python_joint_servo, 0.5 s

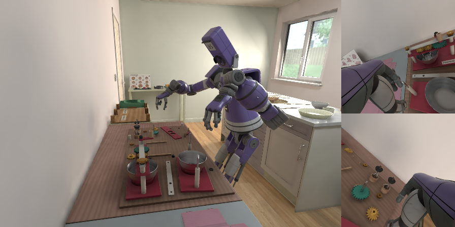R joints 61 57 -41 122 44 -69 39, 506 -193 179, 17 5 -98, 95 24 17, 29, tips 15 13 124, 15 69 126, 6 44 75, -10 40 66. L joints 9 65 46 115 56 -100 28, 364 521 273, 0 0 -100, -86 -50 0, 28, tips 15 -26 124, 24 -69 125, 6 -69 125, -10 -40 66. Torso joints 487. Base. Camera 668 1226 542, -16 -95 -28, -99 17 0
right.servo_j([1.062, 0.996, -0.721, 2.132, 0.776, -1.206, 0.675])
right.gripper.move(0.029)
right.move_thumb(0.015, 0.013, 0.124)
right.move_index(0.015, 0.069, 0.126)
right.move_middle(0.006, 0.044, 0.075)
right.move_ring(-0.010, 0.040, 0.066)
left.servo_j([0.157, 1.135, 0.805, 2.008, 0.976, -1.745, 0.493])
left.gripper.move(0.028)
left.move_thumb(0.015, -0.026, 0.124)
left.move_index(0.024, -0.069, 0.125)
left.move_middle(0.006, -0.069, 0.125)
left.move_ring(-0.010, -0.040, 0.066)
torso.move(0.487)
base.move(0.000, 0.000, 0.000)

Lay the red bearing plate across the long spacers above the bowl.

right.servo_j([0.806, 1.019, -0.801, 2.072, 0.537, -0.812, 0.647])
right.gripper.move(0.003)
right.move_thumb(0.016, 0.030, 0.123)
right.move_index(0.016, 0.059, 0.123)
right.move_middle(0.006, 0.044, 0.073)
right.move_ring(-0.010, 0.040, 0.065)
left.move_index(0.024, -0.070, 0.125)
left.move_middle(0.006, -0.068, 0.125)
